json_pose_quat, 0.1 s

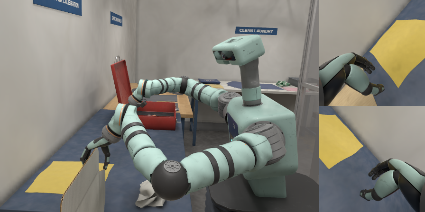R 567 -218 135, -1 0 -100, 100 3 -1, 38, tips 13 15 105, 18 65 105, 3 65 105. L 588 144 113, -1 0 -100, -100 3 1, 40, tips 13 -13 104, 18 -66 105, 4 -66 105. Base. Camera 357 1011 528, 4 -97 -23, -100 -5 4
{"right": {"position": [0.567, -0.218, 0.135], "rotation": [0.001, -0.697, -0.717, 0.003], "gripper": 0.038, "thumb": [0.013, 0.015, 0.105], "index": [0.018, 0.065, 0.105], "middle": [0.003, 0.065, 0.105]}, "left": {"position": [0.588, 0.144, 0.113], "rotation": [0.002, 0.697, -0.717, -0.002], "gripper": 0.040, "thumb": [0.013, -0.013, 0.104], "index": [0.018, -0.066, 0.105], "middle": [0.004, -0.066, 0.105]}, "base": [0.000, 0.000, 0.000]}

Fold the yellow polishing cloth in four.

{"right": {"position": [0.592, -0.181, 0.130], "rotation": [-0.001, -0.697, -0.717, 0.000], "gripper": 0.037, "thumb": [0.013, 0.014, 0.105], "middle": [0.003, 0.064, 0.105]}, "left": {"position": [0.606, 0.141, 0.114], "rotation": [0.001, 0.701, -0.713, 0.001], "thumb": [0.013, -0.014, 0.104], "index": [0.018, -0.065, 0.106], "middle": [0.004, -0.065, 0.105]}}
